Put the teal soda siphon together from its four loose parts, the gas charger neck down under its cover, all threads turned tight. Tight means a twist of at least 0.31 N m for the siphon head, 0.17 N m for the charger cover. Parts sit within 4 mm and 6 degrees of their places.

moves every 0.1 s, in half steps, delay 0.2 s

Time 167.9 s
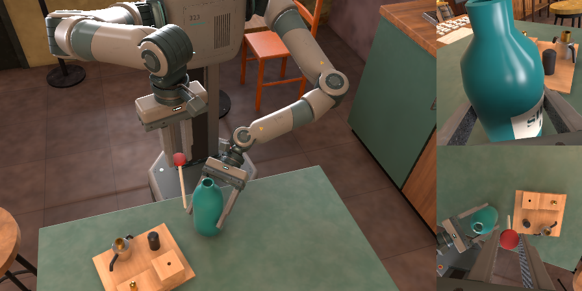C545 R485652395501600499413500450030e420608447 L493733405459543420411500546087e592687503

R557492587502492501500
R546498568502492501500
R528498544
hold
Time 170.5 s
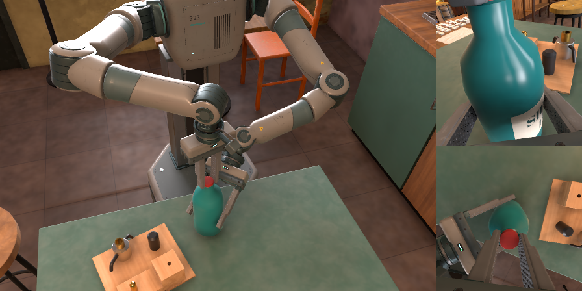C545 R496698412497600501416498445030e418626441 L493733405459543420411500546087e592687502

hold
hold
R501494503
R493478500
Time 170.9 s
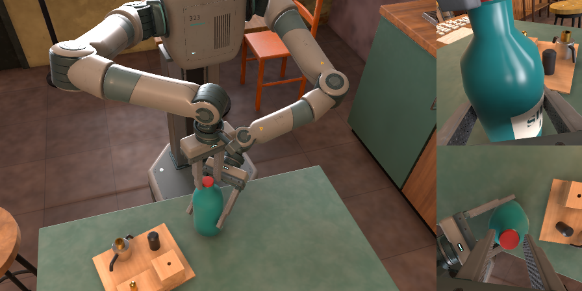C545 R496698412497600501416499445046e418626440 L493733405459543420411500546087e592687502

R480462494500502500500e491482506
R449464480e464486510
R415480464498504499500e442498511
R390500452e421516514
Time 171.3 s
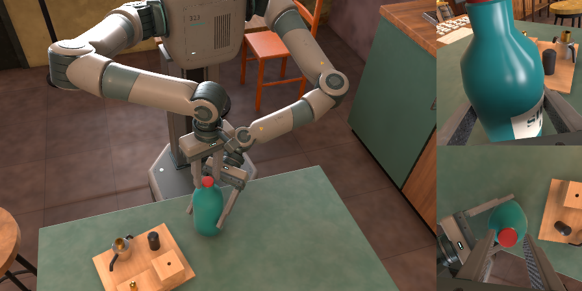C545 R494695411497600502416499446046e416624441 L493733405459543420411500546087e592687502

R376514447498504499500e414524516
R371522444e418530517
R371526444500504500500e422532519
R373532445e429532519
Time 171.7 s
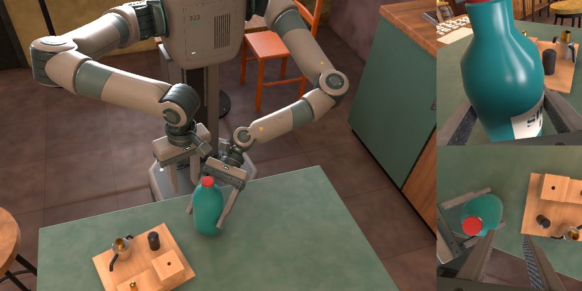C545 R476695403498600501415499448046e401627444 L493733405459543420411500546087e592687503

R375540446498504499500e434534518
R380552449
R387566452
R406582460497504501500
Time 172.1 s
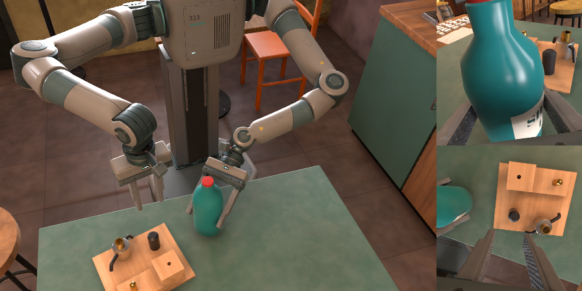C545 R455701393499600501414500449046e389632448 L493733405459543420411500546087e592687503

R427590469
R455586481497504501500
R475572490
R491544499
